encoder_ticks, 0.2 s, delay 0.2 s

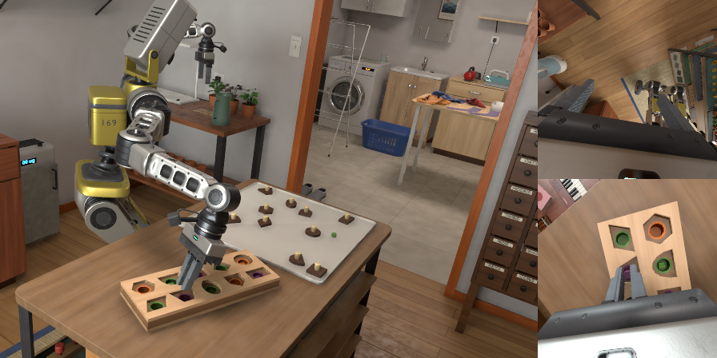R joints 86 113 -94 60 -106 93 113, 34 -767 70, -36 -10 -93, -25 97 0, 12. L joints -11 121 24 89 120 -100 11, 377 437 288, 0 0 -100, 0 -100 0, 110. Torso joints 330. Base. Camera -205 -1641 690, 39 84 -36, 92 -37 13
3031,3332,982,2730,846,3103,3328,12,1926,3420,2316,3060,3417,908,2173,110,330,0,0,2048

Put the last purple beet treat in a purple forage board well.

3033,3331,968,2730,852,3094,3330,0,1926,3420,2316,3060,3417,908,2173,110,330,0,0,2048
